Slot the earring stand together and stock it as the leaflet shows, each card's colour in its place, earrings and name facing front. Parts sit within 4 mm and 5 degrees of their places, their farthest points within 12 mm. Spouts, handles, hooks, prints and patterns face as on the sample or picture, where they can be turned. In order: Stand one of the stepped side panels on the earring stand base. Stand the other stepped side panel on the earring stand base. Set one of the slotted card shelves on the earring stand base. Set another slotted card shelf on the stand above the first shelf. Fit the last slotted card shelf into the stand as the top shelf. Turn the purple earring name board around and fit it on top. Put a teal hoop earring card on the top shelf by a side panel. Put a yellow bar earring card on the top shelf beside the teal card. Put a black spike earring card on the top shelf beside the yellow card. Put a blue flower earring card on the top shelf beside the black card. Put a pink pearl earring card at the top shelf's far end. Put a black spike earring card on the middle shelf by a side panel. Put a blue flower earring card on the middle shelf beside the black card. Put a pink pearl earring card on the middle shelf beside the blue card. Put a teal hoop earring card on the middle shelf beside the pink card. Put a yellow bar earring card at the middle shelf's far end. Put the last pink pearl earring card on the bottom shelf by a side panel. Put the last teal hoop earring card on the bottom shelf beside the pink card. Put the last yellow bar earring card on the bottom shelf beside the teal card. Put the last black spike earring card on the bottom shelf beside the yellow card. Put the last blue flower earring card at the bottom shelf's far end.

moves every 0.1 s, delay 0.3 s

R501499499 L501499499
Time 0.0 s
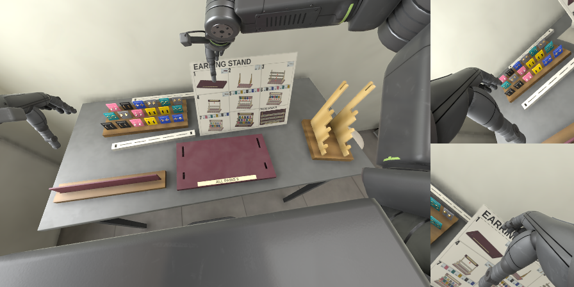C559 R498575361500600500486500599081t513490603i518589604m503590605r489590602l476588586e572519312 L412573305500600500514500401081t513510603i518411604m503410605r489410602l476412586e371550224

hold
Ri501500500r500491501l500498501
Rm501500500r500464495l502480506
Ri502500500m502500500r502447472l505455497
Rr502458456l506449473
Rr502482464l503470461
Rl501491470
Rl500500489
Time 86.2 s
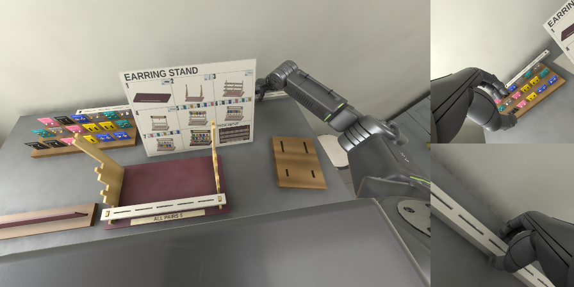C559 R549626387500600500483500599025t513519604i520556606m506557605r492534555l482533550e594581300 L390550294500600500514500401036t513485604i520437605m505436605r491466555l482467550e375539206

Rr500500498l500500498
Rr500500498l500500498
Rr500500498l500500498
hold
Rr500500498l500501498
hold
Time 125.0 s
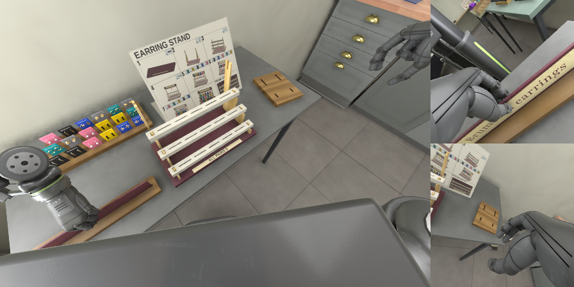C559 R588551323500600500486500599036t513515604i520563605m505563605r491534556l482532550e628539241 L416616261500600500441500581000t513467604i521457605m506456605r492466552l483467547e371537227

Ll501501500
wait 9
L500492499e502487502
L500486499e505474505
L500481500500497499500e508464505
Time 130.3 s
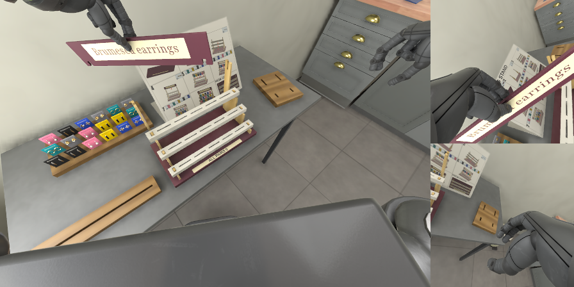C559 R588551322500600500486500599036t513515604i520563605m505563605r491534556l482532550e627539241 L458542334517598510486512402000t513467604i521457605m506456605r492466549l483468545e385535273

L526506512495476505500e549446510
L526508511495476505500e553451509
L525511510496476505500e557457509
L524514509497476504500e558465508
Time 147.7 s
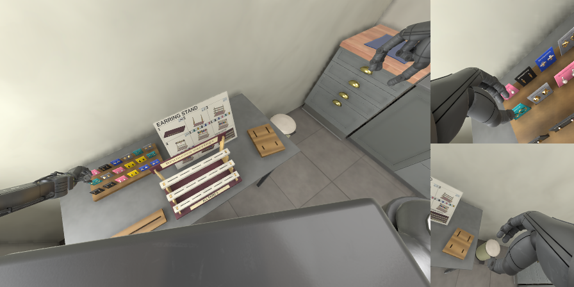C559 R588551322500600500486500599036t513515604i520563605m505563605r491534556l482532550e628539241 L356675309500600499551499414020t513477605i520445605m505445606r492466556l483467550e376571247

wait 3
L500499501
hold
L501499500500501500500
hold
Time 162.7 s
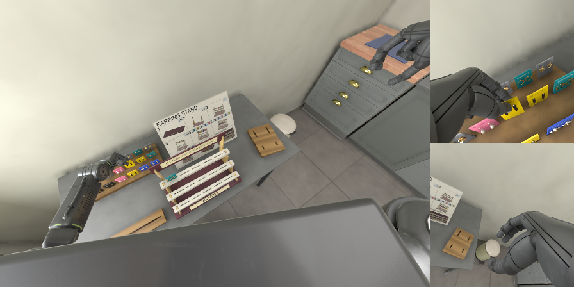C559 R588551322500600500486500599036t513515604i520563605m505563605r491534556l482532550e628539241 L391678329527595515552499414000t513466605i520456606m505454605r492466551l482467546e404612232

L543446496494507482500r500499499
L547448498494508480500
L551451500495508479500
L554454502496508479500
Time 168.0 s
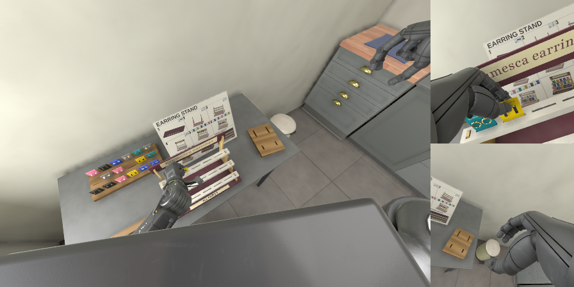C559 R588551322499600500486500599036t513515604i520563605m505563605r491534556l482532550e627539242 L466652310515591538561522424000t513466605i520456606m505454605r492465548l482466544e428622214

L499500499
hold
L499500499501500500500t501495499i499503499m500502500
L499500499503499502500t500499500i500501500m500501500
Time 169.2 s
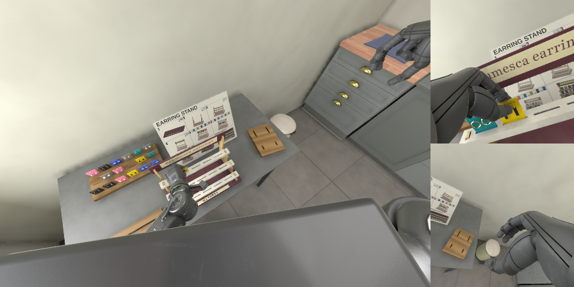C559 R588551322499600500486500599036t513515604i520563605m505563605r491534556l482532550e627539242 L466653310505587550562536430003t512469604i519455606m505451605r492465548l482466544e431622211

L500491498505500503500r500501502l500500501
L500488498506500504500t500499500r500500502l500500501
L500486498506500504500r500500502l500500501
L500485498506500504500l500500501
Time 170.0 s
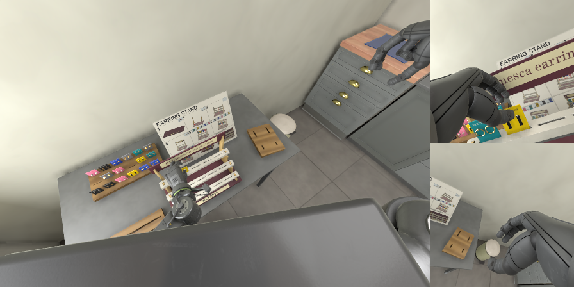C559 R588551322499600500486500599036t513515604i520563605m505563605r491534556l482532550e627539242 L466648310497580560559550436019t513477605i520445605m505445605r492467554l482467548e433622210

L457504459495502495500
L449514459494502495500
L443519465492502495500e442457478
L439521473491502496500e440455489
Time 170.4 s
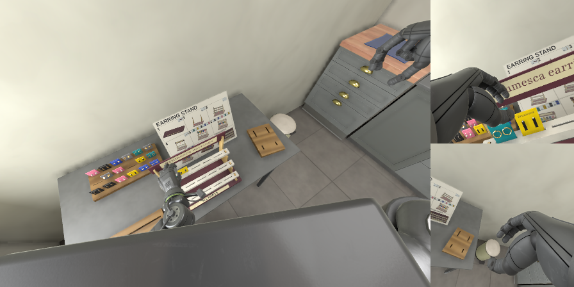C559 R588551322499600500486500599036t513515604i520563605m505563605r491534556l482532550e627539242 L462643305498580560559549436019t513477605i520445605m505445605r492467555l482467549e425618204

L436521481491502496500e441453498
L433520488490502496500e444452506
L431519495490502496500e448452513
L430517500490502496500e454453518
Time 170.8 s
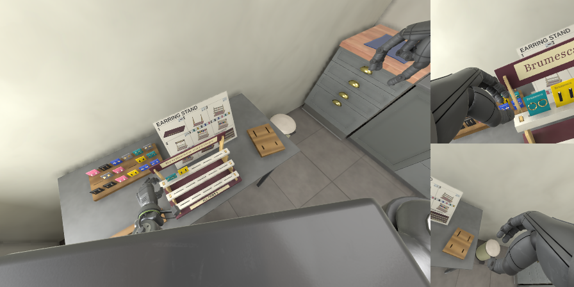C559 R588551323499600500486499599036t513515604i520563605m505563605r491534556l482532550e627539242 L444648291505585552559539430019t513477605i520445605m505445605r492467555l482467550e407605196

L430517504490502496500e459455523
L430516507491502496500e465458526
L430516510491502497500
L430515511491503497500
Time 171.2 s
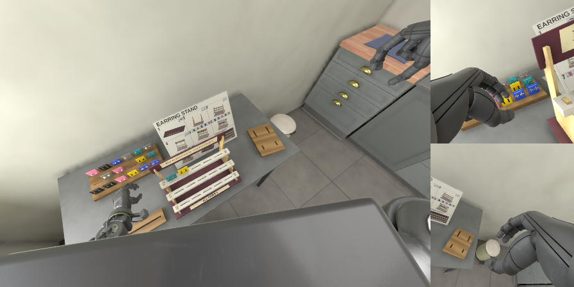C559 R588551322499600500486500599036t513515604i520563605m505563605r491534556l482532550e628539242 L422655288511590543559529424019t513477605i520445605m505445605r492467555l482467550e389589199

L430516512492503497500
L431517512492503496500
L432519511493503496500
L434520510493503497500
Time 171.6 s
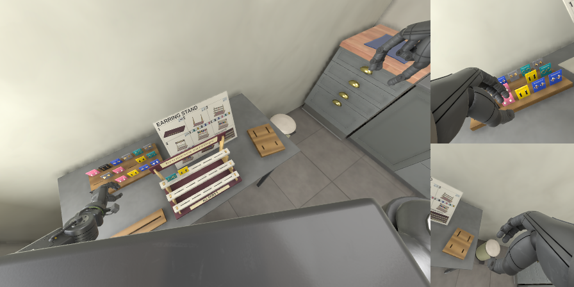C559 R588551322499600500486500599036t513515604i520563605m505563605r491534556l482532550e628539242 L403660290516593534558519421019t513477605i520445605m505445605r492467555l482467550e379576207

L439522509494503497500
L448522507494503497500
L459522505495502497500
L472519503496502498500
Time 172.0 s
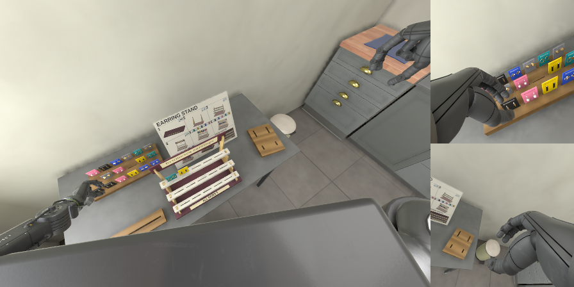C559 R588551322499600500486500599036t513515604i520563605m505563605r491534556l482532550e628539242 L380667294522594525555509417019t513477605i520445605m505445605r492467555l482467550e377575213

L483515502
hold
hold
hold
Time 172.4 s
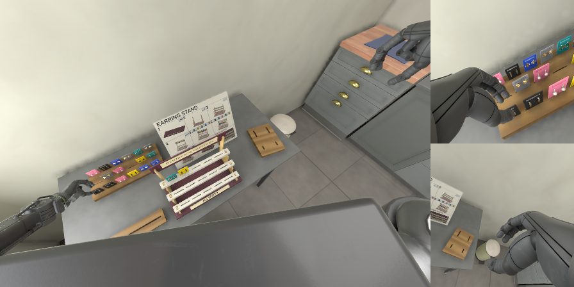C559 R588551322500600500486500599036t513515604i520563605m505563605r491534556l482532550e628539242 L364675296526595518552501415019t513477605i520445605m505445605r492467555l482467550e377579221

L500500499
hold
Lt500498500i500502500m500502500
L500504499t500495500i500505500m500505500
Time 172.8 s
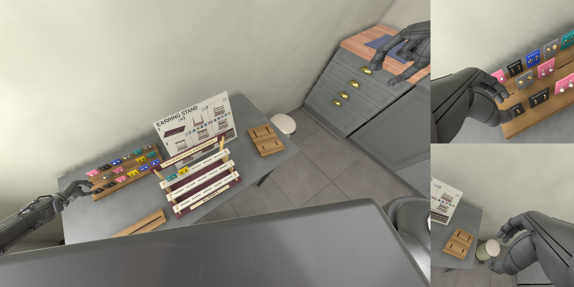C559 R588551322500600500486500599036t513515604i520563605m505563605r491534556l482532550e628539242 L361678297527595516552500414019t513477605i520445605m505445605r492467555l482467550e378581224

L501510499t500495500i500505500m500505500
L501515499t500495500i500506500m500505500
L501516499t500495500i500506500m500505500
L501512499t500495500i500506500m500505500
L501506500500500501500t500495500i500506500m500505500
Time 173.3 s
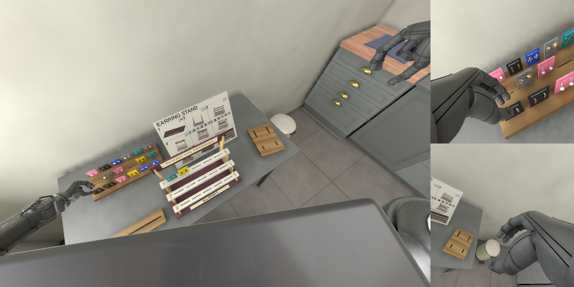C559 R588551322500600500486500599036t513515604i520563605m505563605r491534556l482532550e628539242 L361680297527595516552500414010t513472605i520449606m505450605r492467555l482467550e378582224

Lt500495500m500505500
Lt500496499i500502499m500501499
Lt501492497i499503498m500502498r500500498l500500498
Lt501492496i499503498
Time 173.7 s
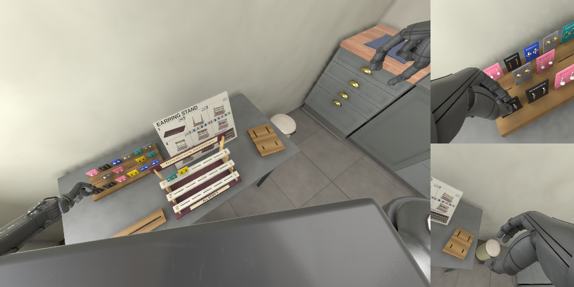C559 R588551322500600500486500599036t513515604i520563605m505563605r491534556l482532550e628539242 L361683297527595516552500414000t513468605i520455606m505455606r492467555l482467550e380587225

Lt501489496i499504498m499506498r500500497l501500498
Lt501489497m499505499l501499498
L500494499
L500488499r500500498l500500498
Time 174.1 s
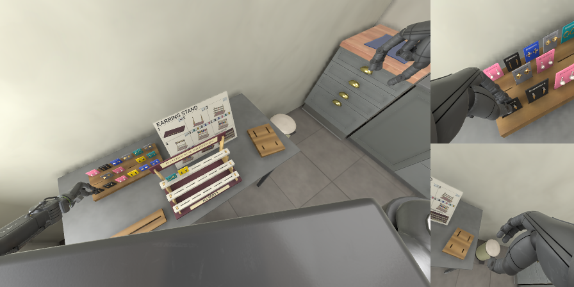C559 R588551322500600500486500599036t513515604i520563605m505563605r491534556l482532550e628539242 L361683297526595516552500414000t512467605i520458606m506456605r492467554l482467548e380587225

L506481496500499500500
L515477493501498499500
L530474487502497499500i500502499r500499498l500499499
L544472483503496499500e495476469
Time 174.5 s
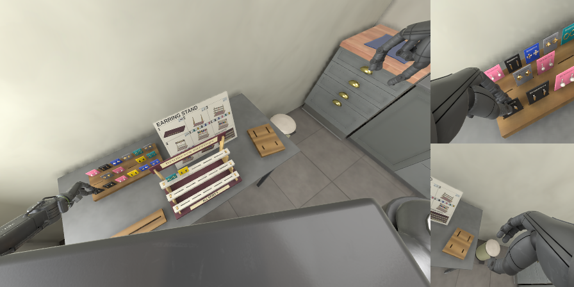C559 R588551322500600500486500599036t513515604i520563605m505563605r491534556l482532550e628539242 L361682297526595516552500414000t512468605i519459605m505457606r492467552l482466546e380585224

L554472480504496500500e497477468
L560473479504496500500e499480471
L564475479505497500500e502486474
L565476480505497500500t502488496r500499499l500500499e504491476
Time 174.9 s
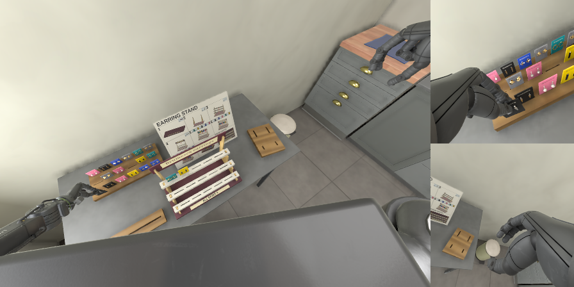C559 R588551322500600500486500599036t513515604i520563605m505563605r491534556l482532550e628539242 L371673293526595519555501417000t512468605i520459605m505457606r492466549l482466545e377578217

L566478481505498500500
L567480482505498499500
L567482484504499499500
L568482487504499499500e517521479
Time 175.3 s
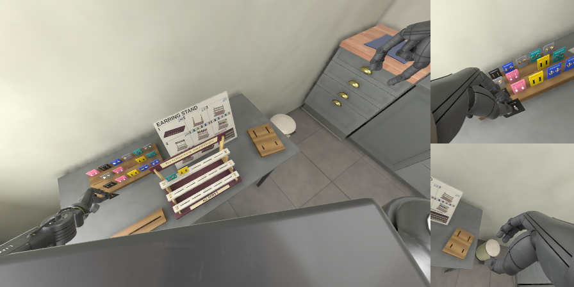C559 R588551322500600500486500599036t513515604i520563605m505563605r491534556l482532550e628539242 L389666287524594523558505419000t512468605i520459605m505457606r492466549l482466544e377572209

L568483490504500500500e521528481
L569484493505500500500e526534481
L569485497505501500500
L569485501
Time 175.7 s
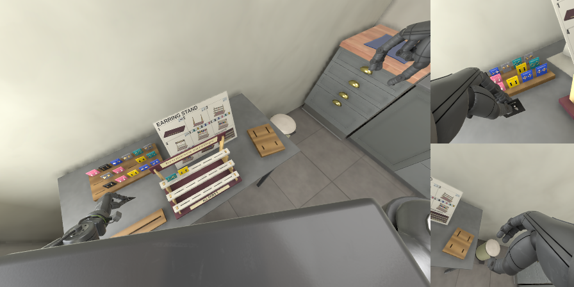C559 R588551322500600500486500599036t513515604i520563605m505563605r491534556l482532550e628539242 L413659282524593529559509420000t512468605i520459605m505457606r492465548l482466544e381576202

L568485507504502499500
L567485512504502499500e545549498
L566486519503503499500e548550507
L564487526503503499500e549549516
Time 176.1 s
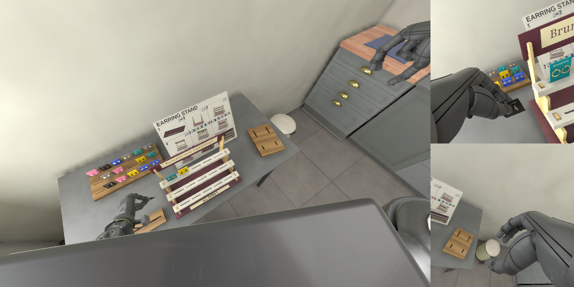C559 R588551323500600500486500599036t513515604i520563605m505563605r491534556l482532550e628539242 L436654281523591533559514420000t512468605i520459605m505456606r492465548l482466544e391588196

L559488534502503499500m500505497e550547526
L555489541502504499500e549544535
L548490547501504498500e544539544
L540492551500504498500
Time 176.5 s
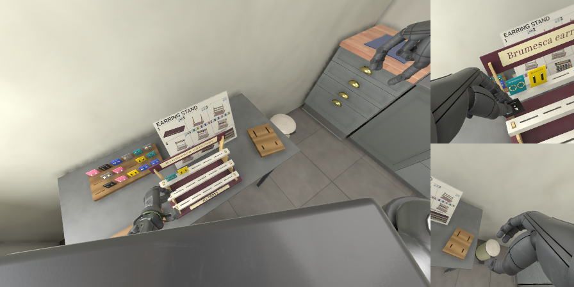C559 R588551323500600500486500599036t513515604i520563605m505563605r491534556l482532550e627540242 L457650287524590536557516420000t512468605i520459605m505456606r492465548l482466544e406605196

L530495551499503498500
L521497547499503498500
L513501537
L507504527500501498500
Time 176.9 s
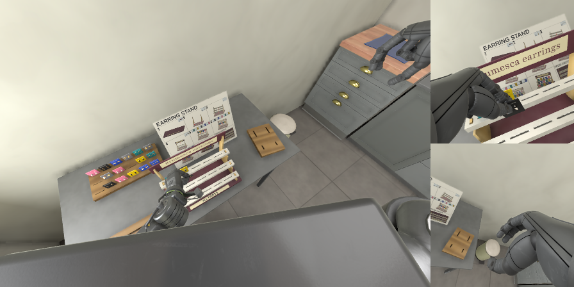C559 R588551322500600500486500599036t513515604i520563605m505563605r491534556l482532550e627539242 L472647300526590536555517418000t512467605i520459605m506457606r492465548l482466544e422618209

L502504515
L500502507
hold
hold
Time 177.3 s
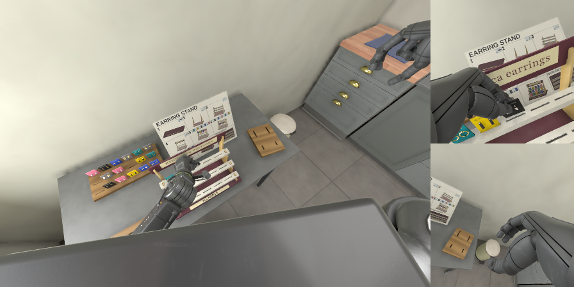C559 R588551322500600500486500599036t513515604i520563605m505563605r491534556l482532550e627539242 L478647313529590534553515416000t512467605i520459605m506456606r492465548l482466544e429623221

hold
L499501499498499499500
L498503499493495497500t503488496
L498504499490492496500e518503502
L497505499492493497500e518503500
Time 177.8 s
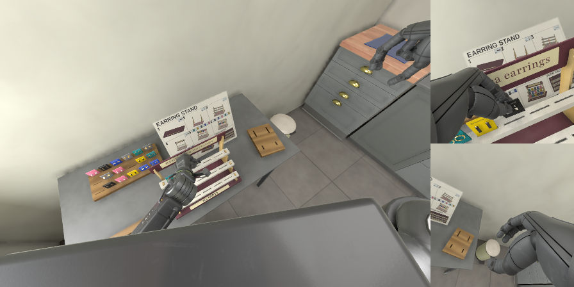C559 R588551322499600500486500599036t513515604i520563605m505563605r491534556l482532550e627539242 L478648316529589534553515417000t512467605i520459605m506456606r492465548l482466544e430623223

L497506499e514502497
L497506500497498501500e510502498
L500505501497499505500
L502504502495500508500
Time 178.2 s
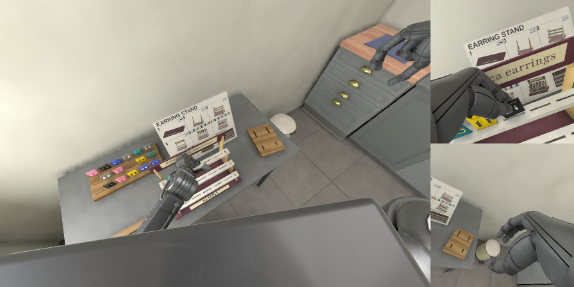C559 R588551322499600500486500599036t513515604i520563605m505563605r491534556l482532550e627539242 L478649315530591528559505420000t513467605i520458605m506456606r492465548l482466544e434624223

L503504502498499510500
L502505502504496511500
L501505501509495511500
L501505500511494510500
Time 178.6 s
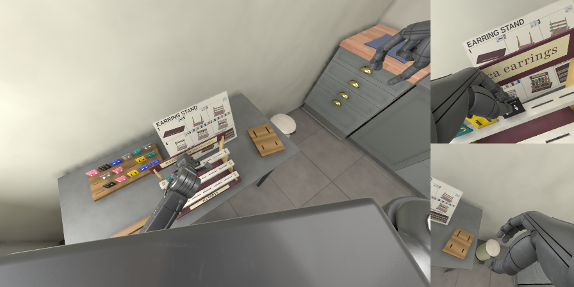C559 R588551322500600500486500599036t513515604i520563605m505563605r491534556l482532550e627539242 L478651316526593525560505420000t513467605i520458605m506456606r492465548l482466544e437625224

L500503499510495508500
L500501499
hold
hold
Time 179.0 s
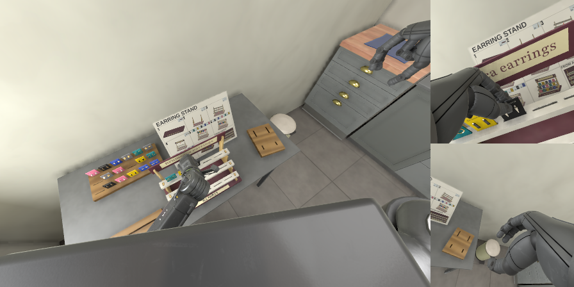C559 R588551322499600500486500599036t513515604i520563605m505563605r491534556l482532550e627539242 L478653317512593534563519425000t513467605i520458606m506456606r492465548l482466544e441625224

hold
hold
L499501499502500502500t501492498i499502499m499504498
L500501498505499504500t500498500i500501500m500501500
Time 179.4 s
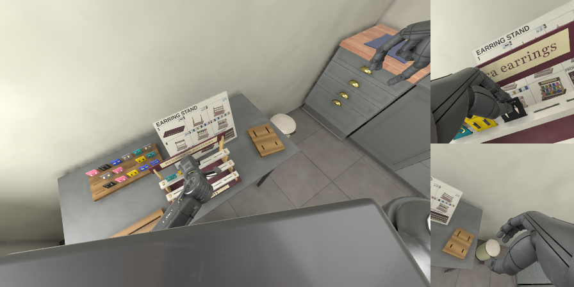C559 R588551322499600500486500599036t513515604i520563605m505563605r491534556l482532550e627539242 L478653317508592538563524427000t513467605i520458606m506456606r492465548l482466544e442625223

L501501498508498505500t500501500i500499500m500499500
L501502498509498506500t500501500i500498501m500498500
L500502498510498506500t500501500i500497501m500498500
L500501498509498506500t501502500i500496501m500497500
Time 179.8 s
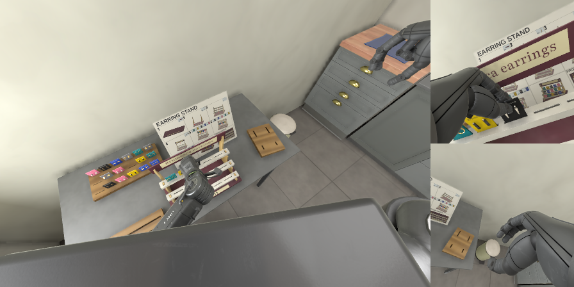C559 R588551322499600500486500599036t513515604i520563605m505563605r491534556l482532550e627539242 L478653317506591541563528428000t513468606i520458606m506456606r492465548l482466544e442625223

L500500498t501506499i501489501m500494500r500500502l500500501
L500499498504499502500t500511498i500486499m500491499r500502503
L500496498503500502500t500508499i499490498r500501505l500501504
L500492498504500503500t499502500i500495498m500496500
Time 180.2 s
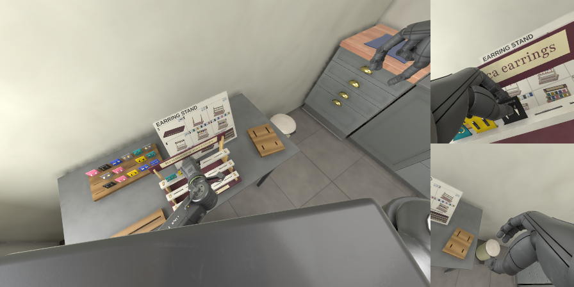C559 R588551322499600500486500599036t513515604i520563605m505563605r491534556l482532550e627539242 L478653317499587550563540433004t513471606i520455606m506453606r492465548l482466544e443625222

L500489498506500504500i500499499r500499503l500500503
L500487498506500504500t500498500r500500502l501501503e503499496
L500486498506500504500e506499493
L499483498505500503500l500500501e508499492
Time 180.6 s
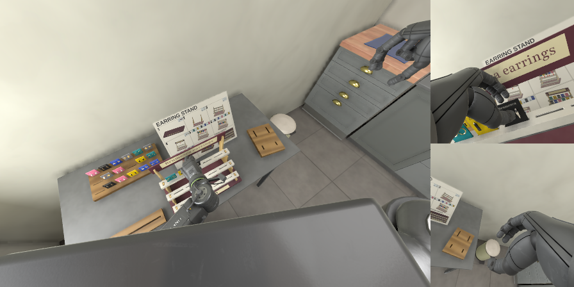C559 R588551322499600500486500599036t513515604i520563605m505563605r491534556l482532550e627539242 L478652317496585553562544434021t513479604i520445605m506445605r492466553l482467547e443625221

L497475499
L492465499500501500500
L483455501495502497500
L471451503492503495500e501499494
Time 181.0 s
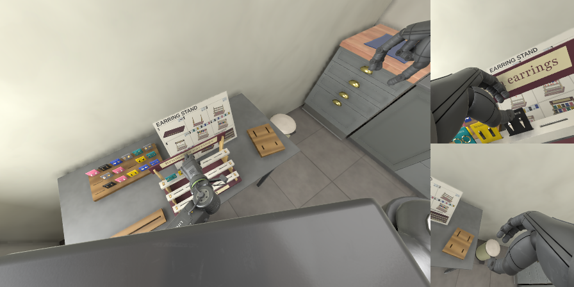C559 R588551322499600500486500599036t513515604i520563605m505563605r491534556l482532550e627539242 L479647316493581559559551438019t513477604i520445605m506445605r492466555l482467550e444625219

L456457507489504492500e494500499
L445468511488506491500e481500507
L438485514488506491500e465499513
L436500516489506491500e463497512
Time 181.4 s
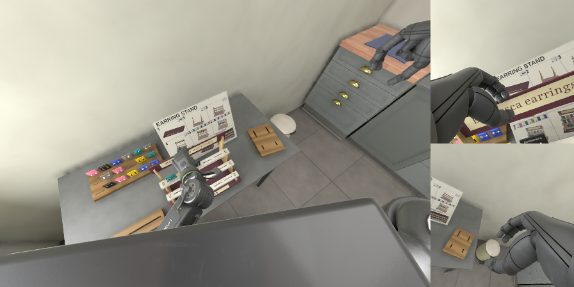C559 R588551322499600500486500599036t513515604i520563605m505563605r491534556l482532550e627539242 L473633317497584554560545434019t513477604i520445605m506445605r492466555l482467550e444625218

L436514515490506492500e466496506
L438524514491505492500e465493503
L441532511491504493500
L443537509492504494500
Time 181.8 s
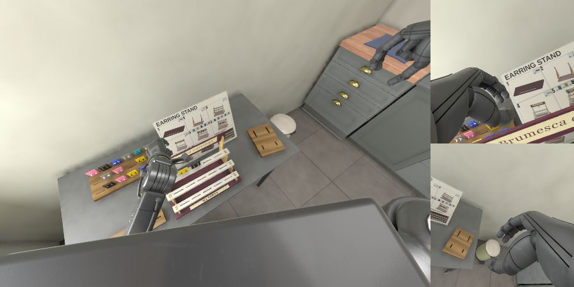C559 R588551322499600500486500599036t513515604i520563605m505563605r491534556l482532550e627539242 L453629322509591541559529424019t513477604i520445605m506445605r492466555l482467550e436624220

L444542507492503495500
L446545505493503496500
L449548503493503496500
L453550501494502497500
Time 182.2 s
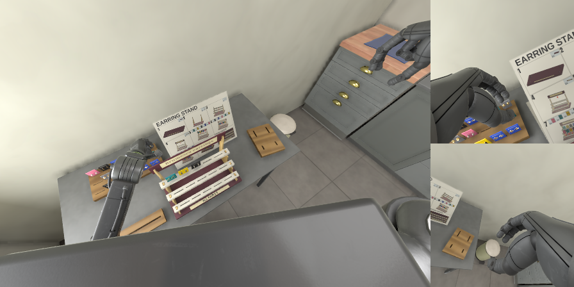C559 R588551322499600500486500599036t513515604i520563605m505563605r491534556l482532550e627539242 L435640326518593531556516419019t513477604i520445605m506445605r492466555l482467550e424622221

L458552499494502497500
L464553497494502498500
L473550496495502498500
L481544497
